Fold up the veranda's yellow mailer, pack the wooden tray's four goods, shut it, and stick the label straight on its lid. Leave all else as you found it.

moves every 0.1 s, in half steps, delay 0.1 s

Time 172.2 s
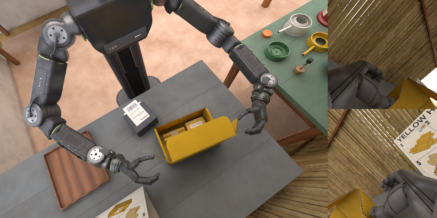C567 R482649259595505532532500405046t513510605i517569606m504569605r489570602l477571592e373646311 L565649295411505455455500589044t513488605i517433605m503431605r490432602l477430592e556643399

R500500498500502500500 L500498490500502500500t500502500
R506500492500504500500 L501498476500504500500
R520498496500504502500 L487500470502504498500t500499500
R534498507498502506500 L469498471502502494500t500498500
R544498519 L454498479502500494500
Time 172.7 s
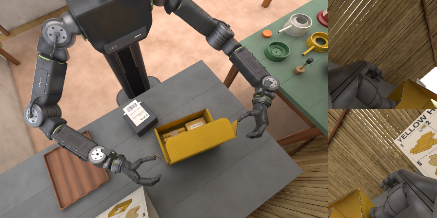C567 R484649258595506530530500405047t513509605i517570606m504569605r489570602l477571592e374645310 L564649291410506457457500590049t513493605i517431605m503431605r490430602l477428592e554642394

R545498525498500506500 L448496485502500496500t500497500
R545500527498498504500 L446500489500502498500
R543500529498496502500 L446502491500504498500
R535504537496494498500 L448504503496506498500
R525506545490494496500 L452506515490506496500
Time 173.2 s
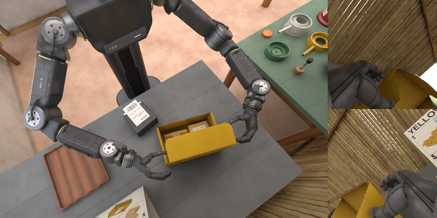C567 R494649264594509531532500405047t513510605i517570606m504569605r489570602l477571592e379641306 L553649287409509459458500591048t512491605i517431605m503431605r490430602l477428592e554644395

R511508552482494494500 L459510531482506492500
R501512554474496491500 L463512539474504489500t501500500
R493514554468496489500 L467514545470504485500
R489518552462496489500 L471518547466504483500t500501500
R485522548460496489500 L475522547464506479500i501504501
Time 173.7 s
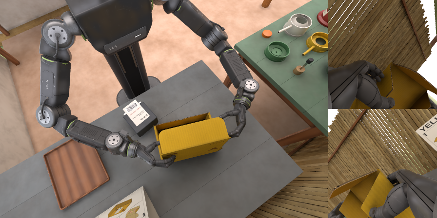C567 R496651274593510534535482408048t513509605i517570606m504569605r489570602l477571592e380652312 L545651294409510460462517591048t513489605i517428605m503431605r490430602l477428592e552651401

R485528546458496491500t499501500i500499500 L477526546462508477500t500501500
R483532542456496493500 L479530542463510475500
R483536538454494493500 L481534538463510473500i500505500e476526503
R483540534454492493500i500499500r500499500l500499500 L483538534463510473500e480520496
R485542532454490495500t500506500i500496500m500498500r500495500l500495500 L485540532465512471500
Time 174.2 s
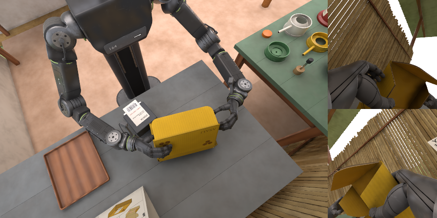C567 R492657283593515534537452420050t513508605i518572605m504570605r489570602l477571592e385670330 L541657303409515461472547583048t513490604i518430606m503431605r490430602l477428592e546660406

R485544528456488497500t500511499i500493500m500496500e525526537 L487542530465514471500i499504500
R485544524456488497500t501517498i500489499m500494499e520516522 L487542526467514471500
R488536516468490499500t500513498e514508512 L492532518476510479500
Rt500507499i499492499m500494499l500497500 L494518508i499500500
Rt499500500i499494500 Li500498500
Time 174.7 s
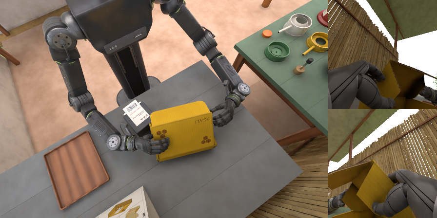C567 R490665288591524535541431441036t514520604i518569605m504568605r490566602l477566592e390676339 L540666308410523463489569572045t513490604i517436605m503431605r490430602l477428592e543662403

Rt499498501i499496500m500496500l500497500 Li500496500
Rt500497501m500497500r500499500 L496500500500502498500i501494500
Rt500497500i500497500 Li501493500
Rt500498500i500498500 Li501493500
Rt500498500m499497500 Li501492500
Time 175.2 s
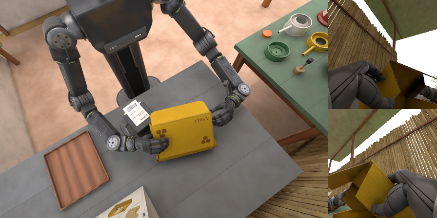C567 R490666288590524535542430442041t513515604i518569605m504568605r490566602l477563592e391676339 L540666309410524464490570571045t513490605i517435605m503431605r490430602l477428592e543662403

Rr500499500
Rt500499500 Li501493500
Rr500499500 Li502493500
Rm500497499
Li502494501
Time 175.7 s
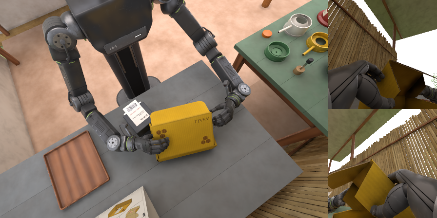C567 R490666288590524535541430442044t513513604i518570605m503569606r490567603l477563592e391676339 L540666309410524464490570571047t513490605i517431605m503431605r490430602l477428592e543662403

L510498504
Ri499497500r500499500 L542494511
R498506504498500502500 L556472509506500490500t500504500i501493500m500497500r500497500l500499500
R498508504492500504500 L540434491519498468500i499499500
R496510506488500508500 L509402476529496449500t500506500i499499500m500494500r500494500l500495499
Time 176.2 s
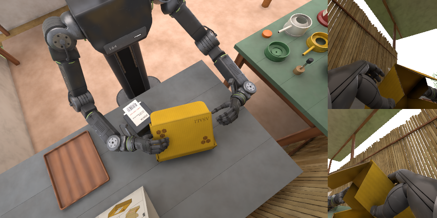C567 R490666288590525535542430443045t513512604i517570605m503569605r490567603l477563592e391676339 L546664310411528465493568573053t513492605i519424606m503429605r490429602l477427592e545659402

R496510508484498510500 L483386472535494435500
R496510508482498512500 L466394477540494431500t500505500i499498500m500495500r500495500l500495499e574396518
R496510506482498512500t500501500 L450416481540492429500t500505500i500496500m500495500r500495500l500496498e564390505
R496510506486500510500 L430442486542492431500t500505500m500495500r500495500l500496498
R496508504490500506500 L408460488540492431500t500506500i500495500m500494500r500495500l499495498
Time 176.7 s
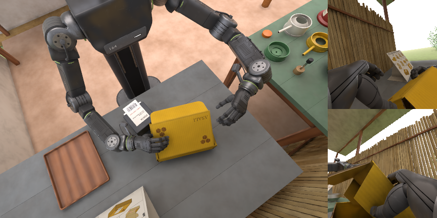C567 R489668290588535532547426452046t513511605i517570605m503569605r490567603l477563592e389675338 L541645304437574477517542589066t512500605i518421606m503422605r490421602l477422590e559641405

L388472488540494429500i500496500r500496500
L372480487540494429500t500506499i500494499m500494500r500494500l499494497
L366504489540494429500l500495498e476410395
L368548493537492433500t500505499i500495499m500494500r500494500l500495497e464404393
L394568500529494445500t500504499e462414411
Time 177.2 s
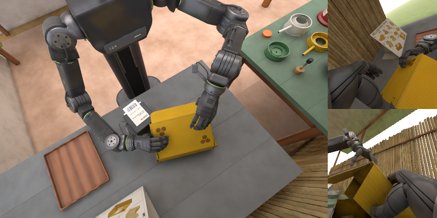C567 R489668290587537531548425454046t513511605i517570605m503569605r489567603l477563592e388675337 L517642302484599503525501597081t512507604i518414605m503413605r490413602l477415587e561622391

L438554503517496466500e469446441
hold
hold
hold
L498500502
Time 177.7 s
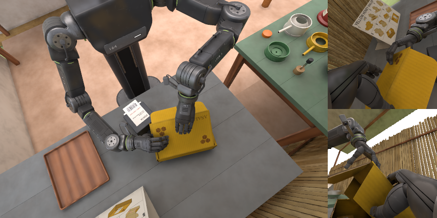C567 R489668290587537531548425454046t513511605i517570605m503569605r489567603l477563592e388675337 L507651303503599513521486597081t512511603i518411604m503410605r490410602l477412586e556611380

L498508504498502500500t500498501i500501501m500502500r500502500l500502501
L496522510494502502500
L496534514490500502500t500496501m500501500r500503500l500502501
L498542516488500504500t500498501i500501500m500502500r500502500l500501501
L498538514486500504500t500497501i500503500m500505500r500504500l500501501
L498528508482500506500t500495501i499500500m500501500l500502502
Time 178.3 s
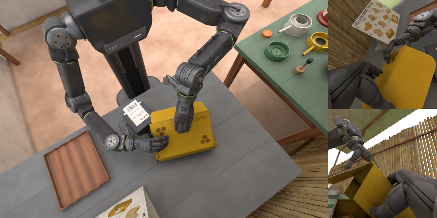C567 R489668290587537531548425454046t513511605i517570605m503569605r489567603l477563592e388675337 L507655304502600509522491597081t513507604i518415605m503412605r490413602l477414587e557614382

R486500498 L500518502478500506500t500490502i500501500m500501500r500504500l500504502
R458490489 L502514500476500505500
R424478480 L502512498476500505500i500502500r500502500
R392460478 L502510494476500505500m500501500
R392456486506504500500t500501500e416474508 L502510494476500505500r500501500
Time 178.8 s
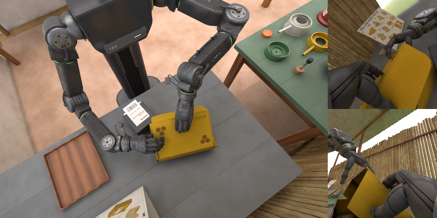C567 R483667288587538531548426454043t513511605i517567605m503566605r490566603l477563592e384674337 L507659304498600493522507597072t512501605i518419607m503415605r490418602l477418589e560620388

R422466498516514496500m500501500r500501500l500503500e427484524 L502512498476500505500t501496500
R458482509524522497500i501499500l500504500 L502520504472500505500t501495500
R480494516528526497500l500505500 L500534514468500507500
R486496518524528501500t500502500r500499500l500501500 L498544522466500509500m500501500r500501500l500501501
R486496518518528504500t500508499i500497500m500498500 L495552526466500507500i500499499m500502500r500502500
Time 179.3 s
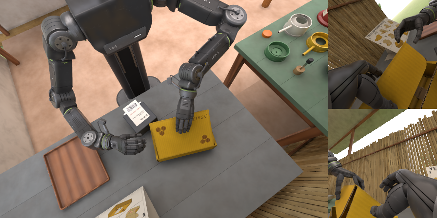C567 R468661287591534525542431441042t513512605i518567605m503567605r490567603l477567592e369671342 L507662303494596473521527594068t513499605i517421607m503415605r490418602l477418589e562627396

R486496518510526508500t500503500m500496500r500497500l500498500 L495548526474500505500
R488494518502524512500t500505499i500497499m500498500 L495540526484500504500l500501500
R490494518490524516500t500500501i500498500 L495526524502500500500i501501500
R490492520480522520500t500501500r500498500l500498500 L495514526522500494500t499497500
R490490520468520521500t500505499i500497500m500498500r500497500l500497500 L495504528540500491500t499500500i501501500e511448466
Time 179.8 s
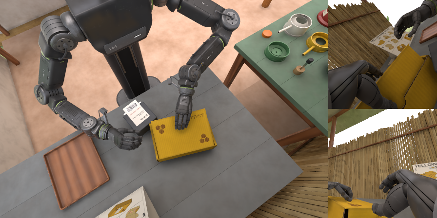C567 R465660290592539509533438429033t513518604i518563605m503564605r490564603l477566592e356663343 L506671308491590458520543588066t513497605i517419607m503417605r490420602l477422591e561638406

R488492520457516525500t500501500i500497500m500496500l500497500 L493500528548500489500t500502500i500499500l500498499e509440454
R486494520449516527500t500503500m500499500r500496500l500497500 L495506528546500489500m500499500r500499500e503448454
R486494520443514527500t500499500m500499500r500498500l500499500 L495520526536502491500t501503500i499498499m500498500r500498500l499497499
R488494520437512527500t500502500i500497500m500496500r500497500l500497500 L498530522526502495500t500503500m500497500r500497500l499495498
R490496522433510527500t500503500m500499500 L498534516516500496500t500504500m500497500r500497500l499495498
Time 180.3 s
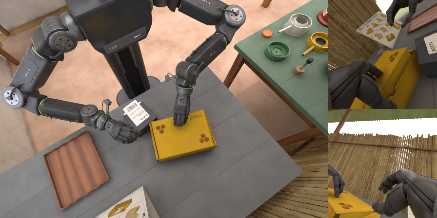C567 R463659293583553482537424446028t513520604i518560605m503562605r490560603l477562592e346643331 L505673314497599486522514597070t513499605i516417606m503416605r490420602l478423591e562628399

R492496518441508523500t500500501i500499500m500499500l500499500 L498528510512500498500r500497500l500496498
R496498512464504513500t499500500i500499500l500499500 L498518506506500498500i501499500
R498500506484502506500t500507498i500496499m500497500 L500492502i501498499
Rt500501500i500499500 L502458500
Rt501505499i500498500m500499500 L512432492502506500500t500498500i501499500m501503501r500502500l499499500
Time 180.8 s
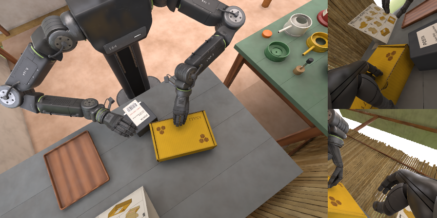C567 R461658295574553458546415473023t513523604i518557605m503559605r490558603l477560592e345640330 L505677317499600494522506597076t513503605i516418606m503412605r490416602l478419589e562629397

Rt500496501i500502501m500499501 L532430479504514498500t500502500i501496499r500498500l499497499
Rm500499500 L559446463506524496500t500502499i501498498m500504500r500501500
Ri500501500m500499500 L587462444508534496500t500496501i501499500m500502500
L608472430508542496500t500501499i500496499r500501500l500501501
L620480423508546496500t500498499i500498499m500504500r500504500l500503501
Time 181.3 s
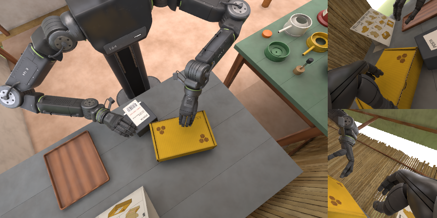C567 R461658295573553458546415474022t513522604i518557606m503557605r490558603l477559592e345640330 L514665311500600498534501594072t513503605i517419607m504416605r490416602l477417588e563620396

L624486419508548494500i500505499m500505500r500505500l500503502
L626490419508548494500t500497500i500507500m500505500l500501501
L604496432506542496500t500497500i500502499m500504500r500503500l500503501
L563498461m500501500
L524500487500512498500t500488500i500504500m500503500
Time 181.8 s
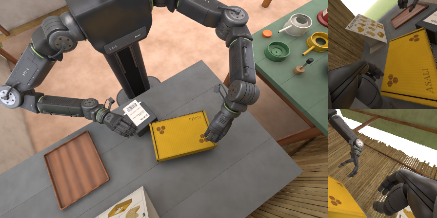C567 R461658295573553458546415473023t513522604i518557605m503557605r490558603l477559592e345640330 L541662293503600505564494577065t513499605i517422606m504422605r490422602l477421590e556618381

Lt500498500i500502500m500501500
Lt500502500l500501501
L500502500500500498500
Ll500500501
L500500502l500499500
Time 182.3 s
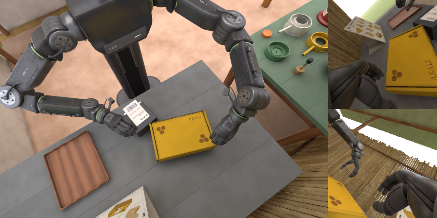C567 R461658295573553458546415473023t513522604i518557605m503557605r490558603l477559592e345640330 L544662292504600505568493573061t513497605i517424605m504423605r490423602l477423591e554617378

B498501497
B492506486
B482513470
B473519454
B467524442
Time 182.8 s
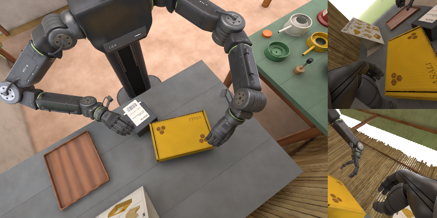C567 R456658298572553455545415471023t513522604i518557605m503557605r490558603l477559592e342640339 L539662291505600505571493570062t513498605i517424605m504423605r490423602l477422591e553617378

B463528435
B462529432
B464528435
B468524443
B474519454
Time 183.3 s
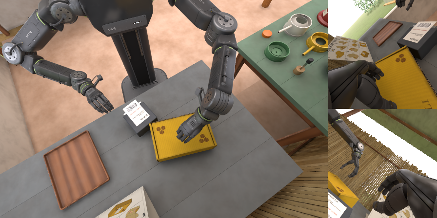C567 R433658322559553439537415462023t513522604i518557605m503557605r490558603l477559592e332640387 L512662295506600504585493552062t513498605i517424605m504423605r490423602l477422591e546617375

B482513469
B492506486
hold
hold
hold
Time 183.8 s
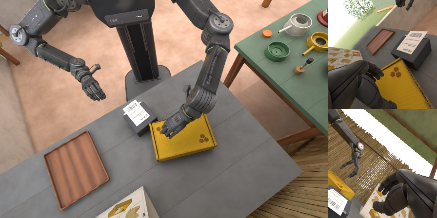C567 R426658333553553434533415458023t513522604i518557605m503557605r490558603l477559592e331640408 L502662298506600503590493543062t513498605i517424605m504423605r490423602l477422591e543617375

hold
R532518521500498500500
R561538535
R583552546498496500500
R585550548498496500500
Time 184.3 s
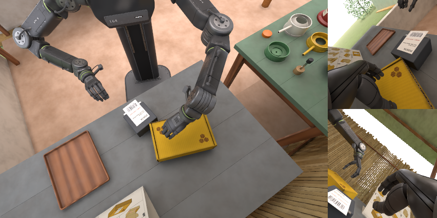C567 R430661335553553434533415458023t513522604i518557605m503557605r490558603l477559592e333645407 L501662298506600503590493543062t513498605i517424605m504423605r490423602l477422591e543617375

R561536535
R532518521
hold
hold
hold
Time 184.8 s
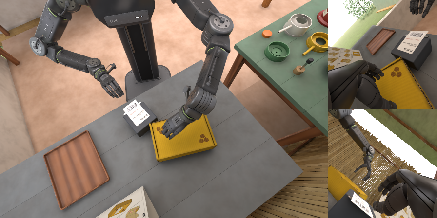C567 R441668341554553434534415460023t513522604i518557605m503557605r490558603l477559592e341656408 L501662298506600503590493543062t513498605i517424605m504423605r490423602l477422591e543617375

R508536492
R518566482
R527570475
R529548471
R531524467
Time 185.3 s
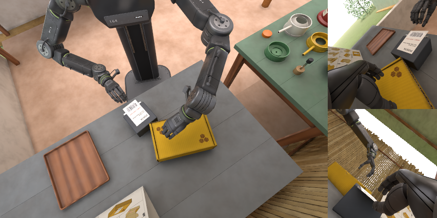C567 R445677338554553435534415460023t513522604i518557605m503557605r490558603l477559592e346661409 L501662298506600503590493543062t513498605i517424605m504423605r490423602l477422591e543617375

R529510465
R521504474
hold
hold
Rt500503500i500498500m500497500r500496500l500497500
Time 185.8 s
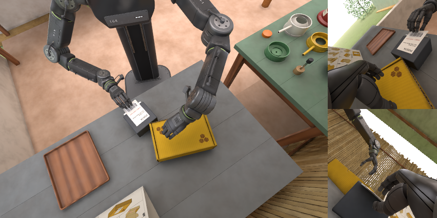C567 R449679332554553435534415460023t513522604i518557605m503557605r490558603l477559592e352666405 L502662298506600503590493543062t513498605i517424605m504423605r490423602l477422591e543617375

Rt500505500i500495500m500495500r500494500l500495500
Rt500505500m500495500r500494500l500495500
Rt500505500i500495500m500495500r500494500l500495500
Rt500504500i500495500m500495500r500494500l500495500
Rt500504500i500495500m500495500r500494500l500495500
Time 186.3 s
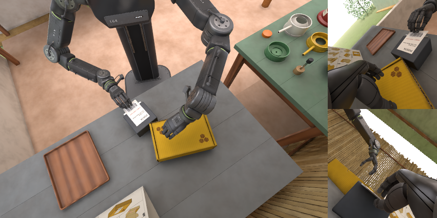C567 R449679332554553435534415459011t513527605i518551605m503551605r490550603l477553592e352666405 L502662298506600503590493543062t513498605i517424605m504423605r490423602l477422591e543617375

Rt500504500i500495500m500495500r500494499l500495500
Rt500505500i500495500m500495500r500495499l500495500
Rt500505500i500494500m500495500l500495500
Rt500506500m500499500
Rt500505499i499498499m500498499r500496500l500494500
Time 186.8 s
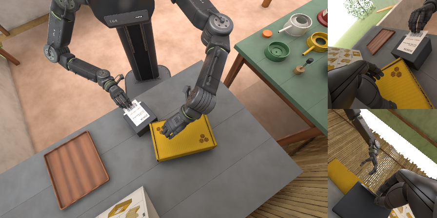C567 R449679332554553435534415460002t513531605i518545606m503545606r489543602l477545592e352666405 L501662298506600503590493543062t513498605i517424605m504423605r490423602l477422591e543617375

Rt500507497i499497498m500498498r500496500
R502500500r500499500
Rt501509497i500496499m500496499r501498499
R500498504m500497500
R494488510
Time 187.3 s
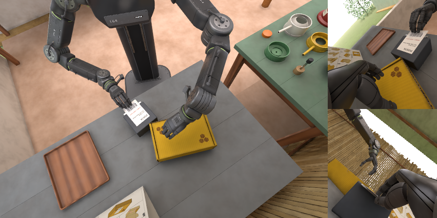C567 R449679332554553434534415460000t513531605i518544606m503544605r489542602l477540592e352666405 L501662298506600503590493543062t513498605i517424605m504423605r490423602l477422591e543617375

R486472520
R469446537
R455418555
R459396547
R473388533
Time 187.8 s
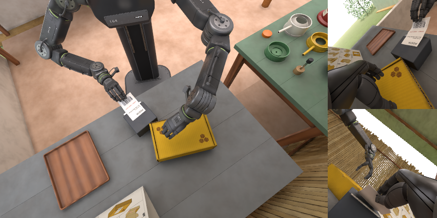C567 R444668338554553435534415459000t513534604i518544606m503543606r490540602l477540592e345660407 L501662298506600503590493543062t513498605i517424605m504423605r490423602l477422591e543617375

R488416520
Rt500505499i500495499r500501500
hold
hold
hold
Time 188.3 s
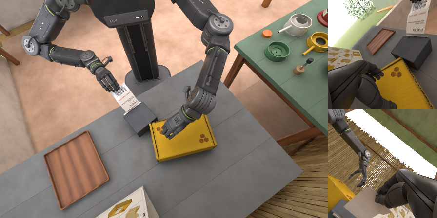C567 R441655342554553435534415459000t513533605i518542606m503543606r490541602l477540592e338650404 L501662298506600503590493543062t513498605i517424605m504423605r490423602l477422591e543617375

R547490467500510500500i499498499 L556500493500486500500
R595480434500522500500 L610500484500472500500
R636474409500528500500 L655500477500462500500
R650478405500530502500 L667502476500458500500
R652482405500530502500 L665500476498458500500
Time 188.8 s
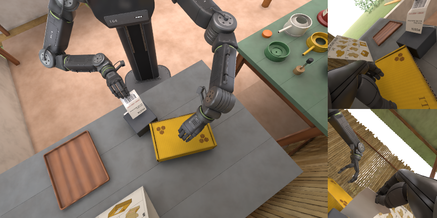C567 R456652329546552428528415456000t512533605i517541605m503543606r490541602l477540592e353661393 L520662295505600504582493557062t513498605i517424605m504423605r490423602l477422591e546617377

R650488407500530502500 L652498479498460498500
R650494405500530500500 L608500486500472498500
R650502405500532500500 L556500495
R648510405500532500500i500499500m500497498
R640516411500530500500e681430458
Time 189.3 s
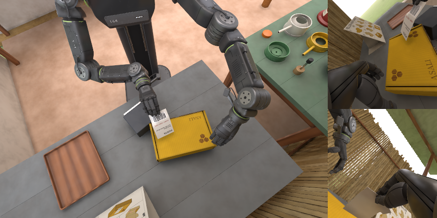C567 R488652307528553420517415450000t512533605i517541605m503543606r490541602l477540592e397667377 L544662291504600505568493573062t513498605i517424605m504423605r490423602l477422591e546616377

R597510440500520500500e623434463
R549502471e561456477
hold
R500498500500500500500
R498500502
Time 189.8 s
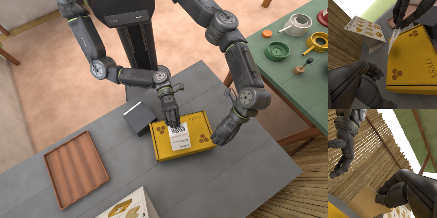C567 R504653297518553417512415448000t513533605i518543606m503543605r490541602l477540592e421658371 L545662291505600505568493573062t513498605i517424605m504423605r490423602l477422591e547616377

hold
hold
R496500502 L496498502
L496498500
R496500502
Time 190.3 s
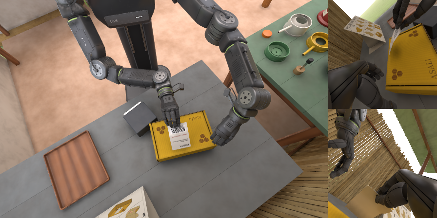C567 R504653297518553417512415448000t513533605i518543606m503543605r490541602l477540592e421658371 L544662291505600505568493573062t513498605i517424605m504423605r490423602l477422591e546616377

hold
hold
hold
R498524508500496500500e490500496 L476504497498504502500t500499500r500504500l500503501
R496546514500494500500e480500492 L454510493496508504500t500492500i500505500m500502500r500506500l500506501
R493562524t500506498i500497499m501499500e476498489 L436514489496512504500t500499500i500502500r500501500l500505501
